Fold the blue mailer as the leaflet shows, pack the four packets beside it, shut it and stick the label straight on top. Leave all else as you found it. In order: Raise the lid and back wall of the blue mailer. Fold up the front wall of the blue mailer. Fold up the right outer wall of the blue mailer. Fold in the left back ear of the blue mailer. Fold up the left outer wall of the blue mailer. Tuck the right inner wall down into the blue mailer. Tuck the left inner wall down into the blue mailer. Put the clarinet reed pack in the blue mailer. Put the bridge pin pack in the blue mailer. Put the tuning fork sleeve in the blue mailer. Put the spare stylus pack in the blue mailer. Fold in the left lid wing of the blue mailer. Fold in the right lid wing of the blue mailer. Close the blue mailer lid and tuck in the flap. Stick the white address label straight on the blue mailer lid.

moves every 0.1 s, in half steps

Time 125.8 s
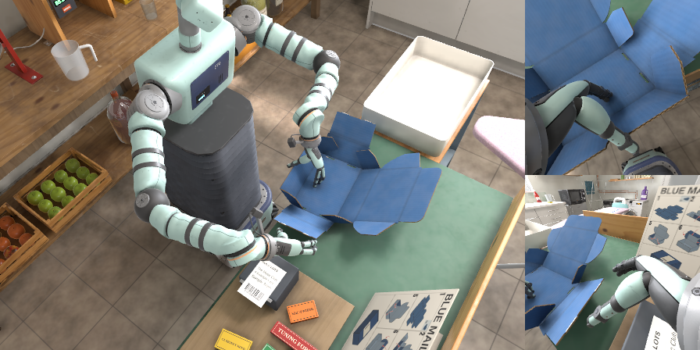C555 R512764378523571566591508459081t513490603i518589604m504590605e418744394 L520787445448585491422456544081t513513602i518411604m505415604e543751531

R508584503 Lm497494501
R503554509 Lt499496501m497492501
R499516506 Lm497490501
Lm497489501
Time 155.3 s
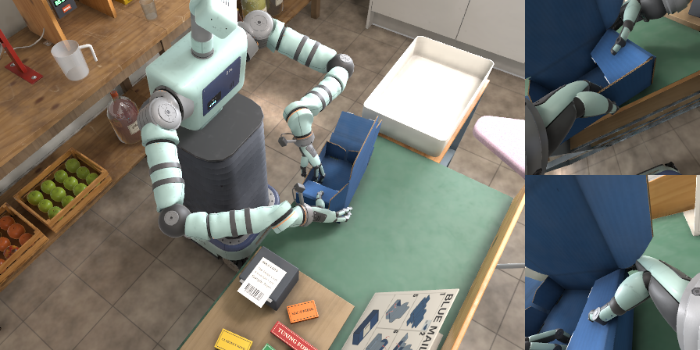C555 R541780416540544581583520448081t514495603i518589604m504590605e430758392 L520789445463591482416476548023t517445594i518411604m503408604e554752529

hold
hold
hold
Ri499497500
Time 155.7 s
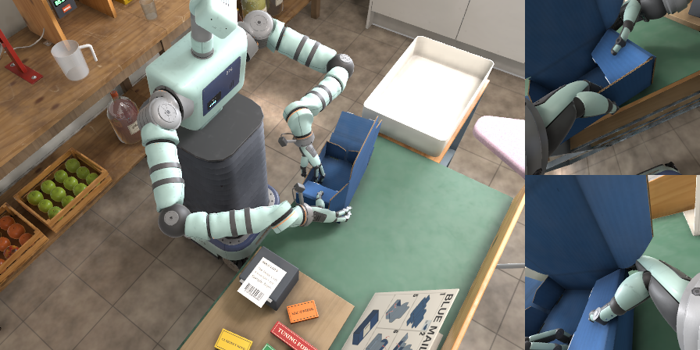C555 R541780416540544581583520448081t513495603i518587605m504590605e430758392 L520789445463591482416476548023t517445594i518411604m503408604e554752529

Rt491500499i499496500
Ri500496501
Ri500496501
Ri500494502
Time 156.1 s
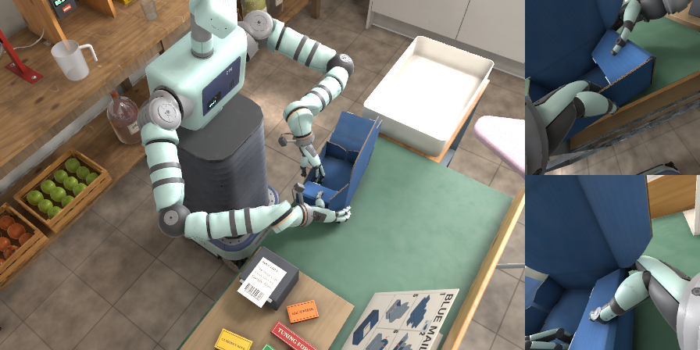C555 R541780416540544581583520448079t513496603i517586605m504590605e430758392 L520789445463591482416476548023t517445594i518411604m503408604e554752529

Ri500493502
Rt492500499i500493502
Rt492500499i499492502
hold
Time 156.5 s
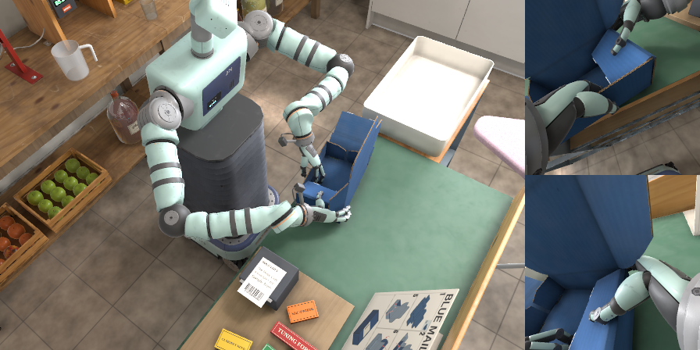C555 R541780416540544581583520448078t513495603i518583605m504590605e430758392 L520789445463591482416476548023t517445594i518411604m503408604e554752529

Ri499492501
hold
Rt494500499i499492501
hold
hold
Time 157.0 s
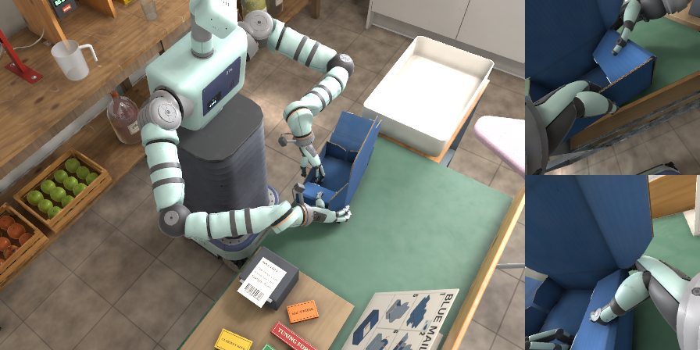C555 R541780416540544581583520448077t512495603i518580606m504590605e430758392 L520789445463591482416476548023t517445594i518411604m503408604e554752529

hold
Rt495500500
hold
hold
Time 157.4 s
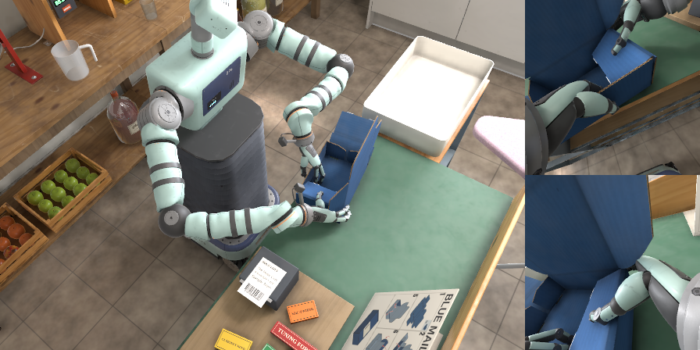C555 R541780416540544581583519448077t513495603i518580606m504590605e430758392 L520789445463591482416476548023t517445594i518411604m503408604e554752529

Lt500507505m500500501
Lt500524510m500500501
Rt495500499 Lt500526510m500499500
Lt501527508
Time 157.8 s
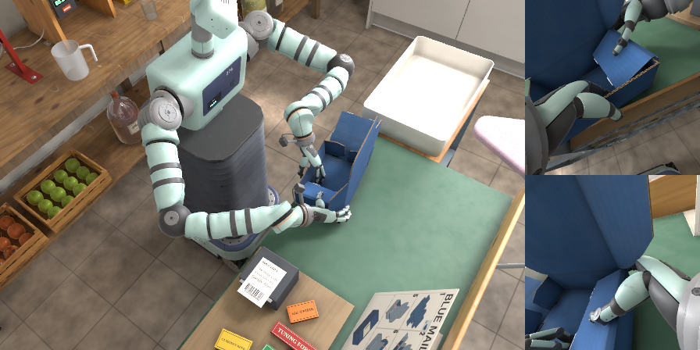C555 R541780416540544581583519448077t513495603i518579606m504590605e430758392 L520789445463591482415476548043t517467603i518411604m504410605e554752529

Ri498494501 Lt501526504m499498500
Rt496500500 Lt506527501
Lt510523499
Ri499495501 Lt508524496
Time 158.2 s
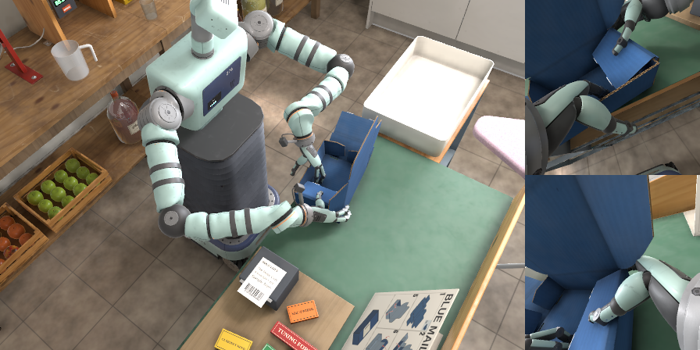C555 R541780416540544580583519448078t513494603i517579606m504590605e430758392 L520789445463591482415475547073t525496606i518411604m504410604e554752529

Lt505516496
hold
Ri499494501
Lt503502499
Lt505501499
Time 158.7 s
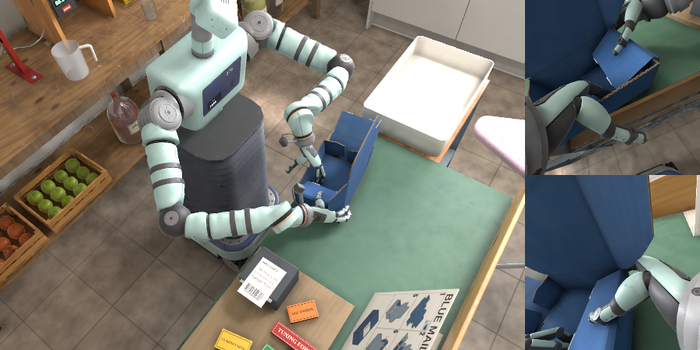C555 R541780416540544581583519448078t513494603i517579606m504590605e430758392 L520789445463591482415475547081t529509602i518411604m504410604e554752529

Ri500494501 L498504502t507500499
Lt506500499
Rt496501500 Lt505501499
L498498502t478492503i500504501m500506501
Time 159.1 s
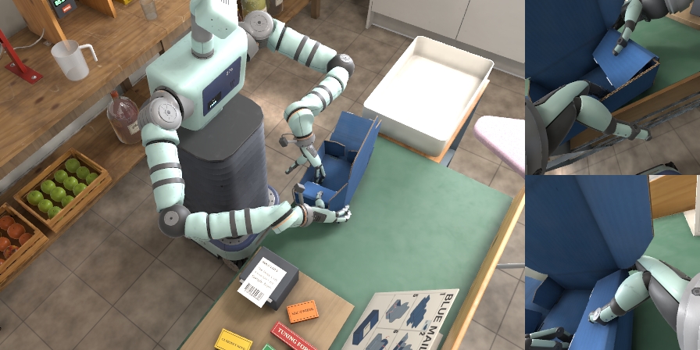C555 R541780416540544581583519448078t513494603i518579606m504590605e430758392 L520789445463591482415475547081t536510601i518411604m504411604e554752529

L498486502t477486504i500510501m500512501
L503464507500500502500i500512501m500513501
Ri499497501 L515436519497496495500t493490500i500512500m500512500
L522418526495496493500t498496500i500502500m500501500
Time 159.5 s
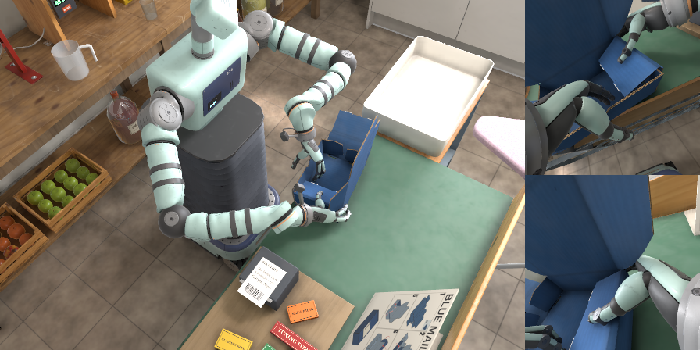C555 R541781416539544581584520449077t513493603i517576607m504590605e430758392 L522782447464591481415477547059t513496605i518424606m504424606e556747530

Ri499499500 L517408525497498495500t499501500i500499500m500501500
Ri499500500 L509412520500502498500t500499500i500502500m500503500
Ri500501500 L505426509503508496500t500489499i500507500
Ri500502500 L504448501503516492500t501478497i500514499m500507499e499476494
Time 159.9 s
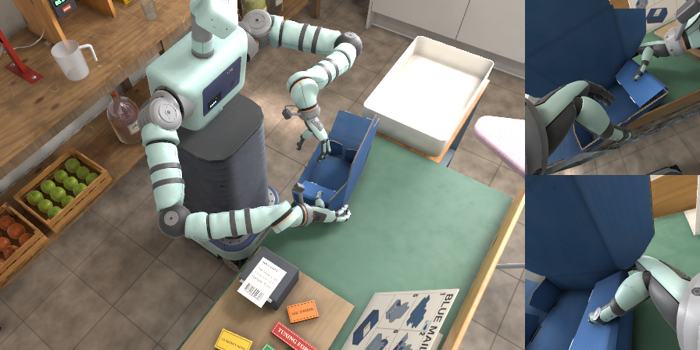C555 R541781416539544581584520449077t513494603i517577607m504590605e430758392 L525764450467592480415480548053t513493605i518427606m504427605e558733532

Ri500502499 L503474492504524488500t500501500i500501500m500501500
L500492486504530486500
Ri500502499 L498498484504532484500
Ri501502500 L500500484505532482500
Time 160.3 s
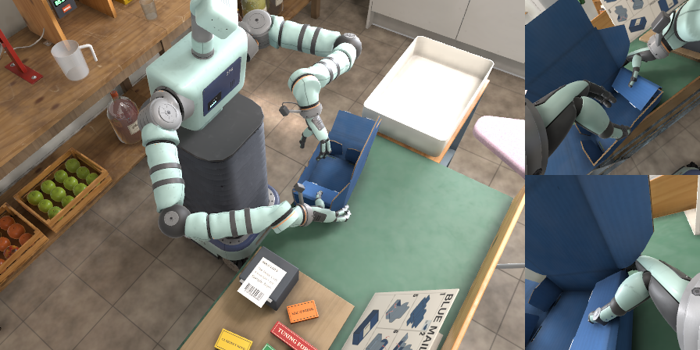C555 R541781416539544581584520449079t513494603i517580606m504590605e430758392 L525761448474596490425486565050t513492605i518429606m504428605e557733529

Ri501500500 L498498484504532484500
L500498484504530484500
L500498484504532484500
L498496484504532484500
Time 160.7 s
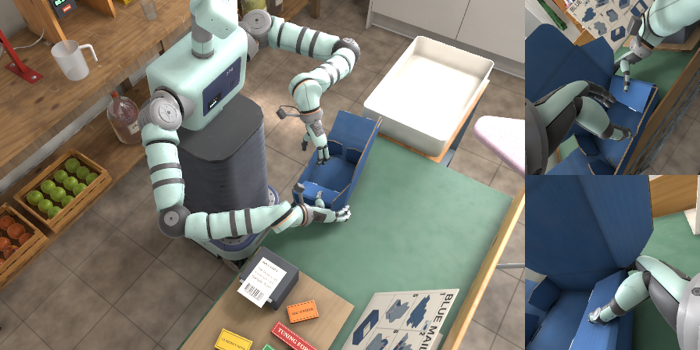C555 R541781416539544581583520449079t513494603i518580606m504590605e430758392 L526761444484599499442491581052t513493605i518428606m504428605e556735526

Ri500498501 L498498486502532484500e491518482
Rt497501500 L498498486502532484500e490520484
L498498486504530484500e491514482
L498498486502530484500
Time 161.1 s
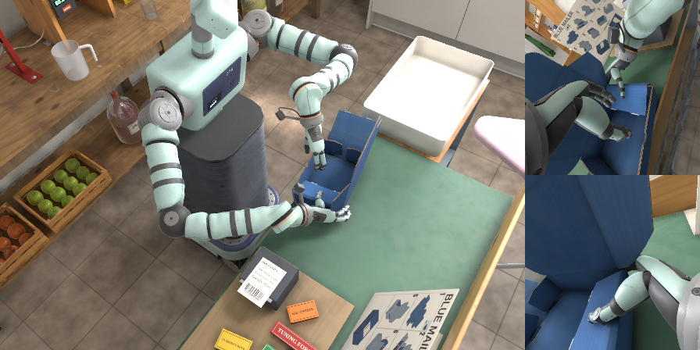C555 R541781416539544581583520449079t514493603i518581606m504590605e430758392 L526761440497600505463494593052t513493605i518428606m504428605e554738522

Rt496501500 L496500485500534488500
L496502485499534492500
Ri499499500 L494502485497534493500
Rt496502500 L492502485495534493500
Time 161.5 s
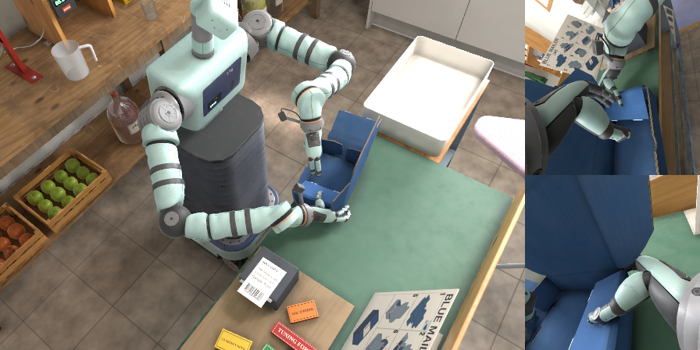C555 R541781416539544581583520449079t514493603i518580606m504590605e430758392 L526761436506600504488496599053t513493605i518428606m504428605e552741520

L492504485495536493500
L492504485497536493500
L494504485497534493500
Rt495501500 L492502485495534493500
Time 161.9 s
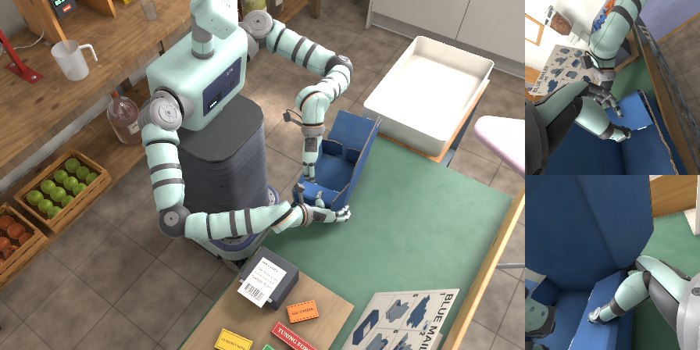C555 R541781416539544581583520449079t514494603i517580606m504590605e430758392 L524763432511599500515499599053t513493605i518428606m504428605e550745518

L492502485495534493500
L494504485497536493500
L494504485497536493500
Ri501500500 L494502487497528493500
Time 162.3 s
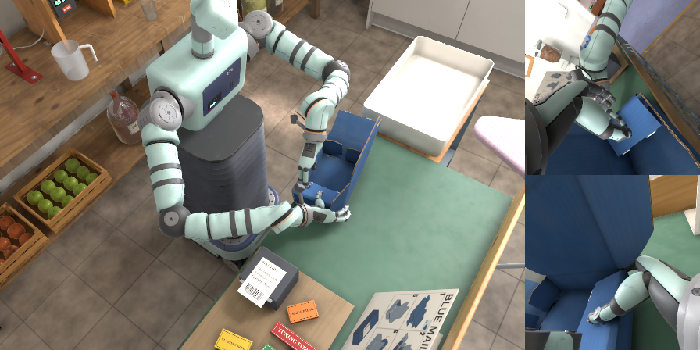C555 R541781416539544581583520449079t513493603i517580606m504590605e430758392 L523764428515599493541500591053t513493605i518428606m504428605e548748515

L495500495499514496500
L500496502498504500500
hold
Ri500499500 L500498502
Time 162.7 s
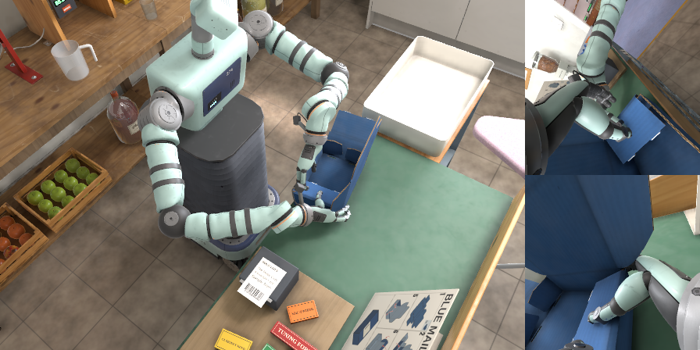C555 R541781416539544581583520449079t513493603i518581606m504590605e430758392 L523764427516598491547500588053t513493605i518428606m504428605e548748514

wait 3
Ri499498500
hold
hold
Ri500497501
hold
hold
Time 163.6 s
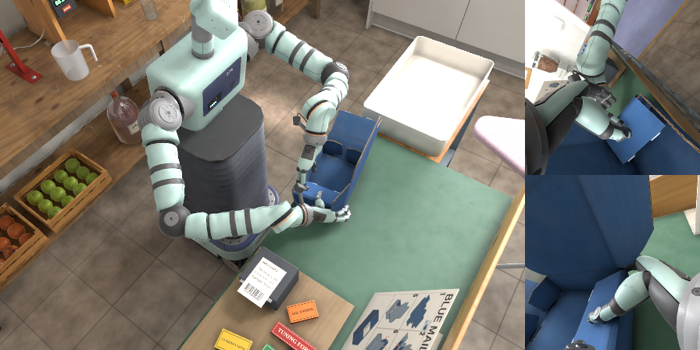C555 R541781416539544581583520449078t513493603i517579606m504590605e430758392 L523764426516598491547500588053t513493605i518428606m504428605e547749514

Ri500499500
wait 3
Ri500498500
Ri500498501
Ri500498501
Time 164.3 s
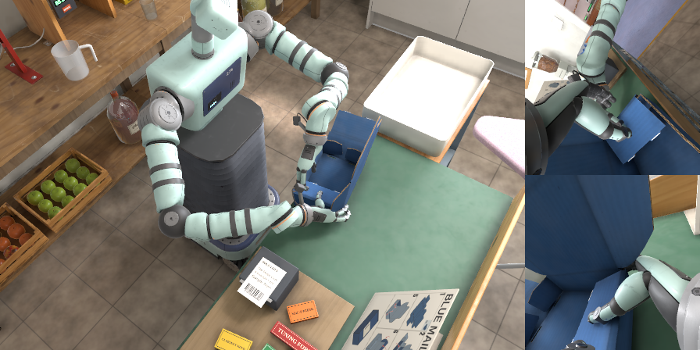C555 R541781416539544581583520449078t513493603i517579606m504590605e430758392 L523764426516598491547500588053t513493605i518428606m504428605e547749514

hold
Ri500499500
hold
Ri500500499 L496510499502500502500
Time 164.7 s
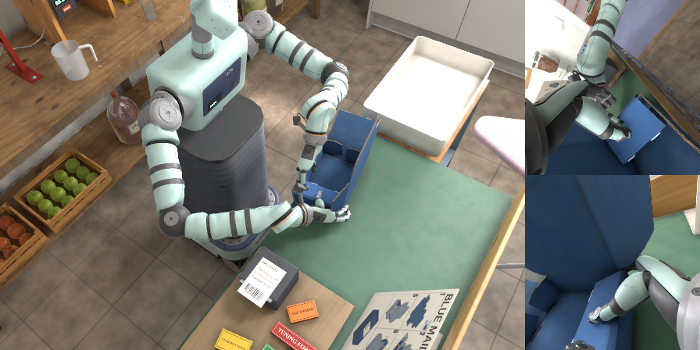C555 R541781416539544581583520448078t513493603i517579606m504590605e430758392 L522765426516598491547500588053t513493605i518428606m504428605e547749514

L493530495503498505500
Ri500500501 L491542493503496505500e483534493
Ri500498501 L491546493503498505500
Ri500498500 L492548497
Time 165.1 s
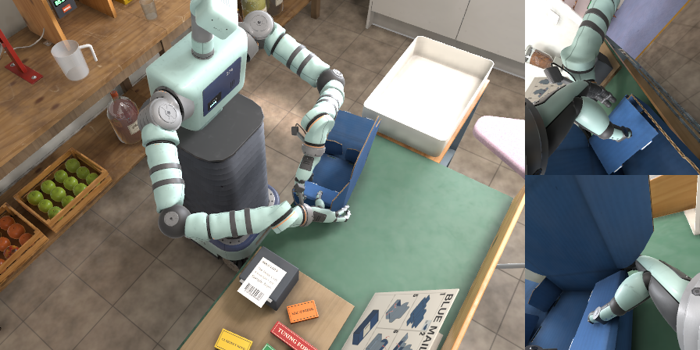C555 R541781416539544581583520449079t513493603i517579607m504590605e430758392 L520775424513599494546499589053t513493605i518428606m504428605e544754513

Ri500498500 L498548502
R500498498503496505500 L499534504
R499494492514490516500
R500490488519488521500i500501500 L500500502
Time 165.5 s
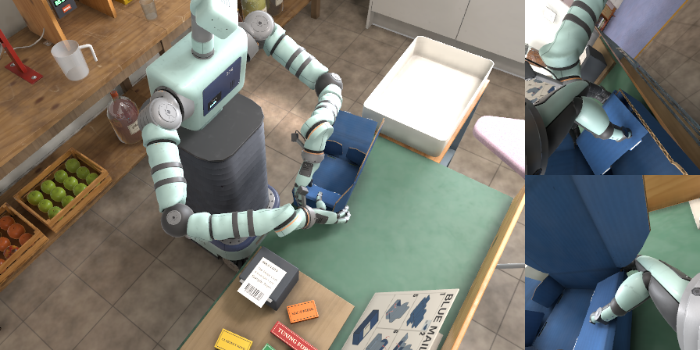C555 R541780415532541585584530454078t510494603i517579606m504590605e432758392 L520781425513599494546499589053t513494605i518428606m504428605e543759514

R498488488521486521500
R498486488521486523500t501498500i500505499
R500486488521486523500t503496500i500508498
R499488492516490517500t503496500i500508498
